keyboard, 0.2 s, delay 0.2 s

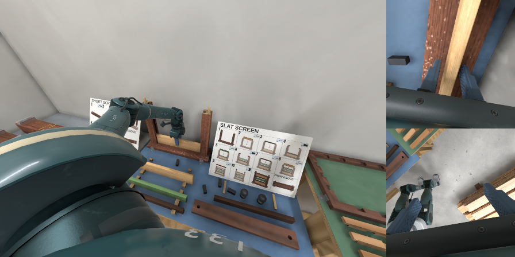R 543 102 -143, 0 100 0, 75 0 -67, 110. L -94 573 602, 0 100 0, 31 0 95, 34. Base. Head 42 38. Camera 647, 0 61 79, 100 0 0

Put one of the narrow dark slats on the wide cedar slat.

L> r17
